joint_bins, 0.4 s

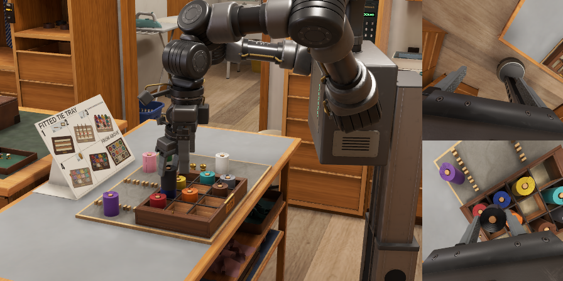R joints 99 6 -116 89 -71 -4 29, 571 -111 172, 20 -14 -97, -58 -81 -1, 53. L joints -22 136 22 103 -72 39 128, 449 473 444, 0 0 -100, 0 -100 0, 110. Torso joints 872. Base. Camera 328 1629 894, 6 -94 -34, -100 -6 0

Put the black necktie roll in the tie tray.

136 100 123 170 131 126 194 102 128 128 128 129 128 128 128 255 129 128 128 128
